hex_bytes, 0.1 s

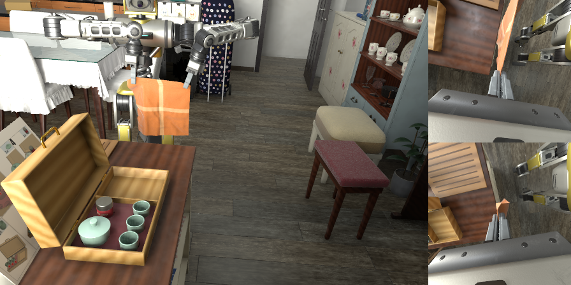R -314 447 1313, -7 100 1, 4 0 100, 2. L -90 449 1302, -33 94 1, 5 1 100, 3. Base. Camera 726, 3 48 87, 100 -6 0

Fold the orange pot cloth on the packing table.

800800800800800800F67800800800800800800F31800800800
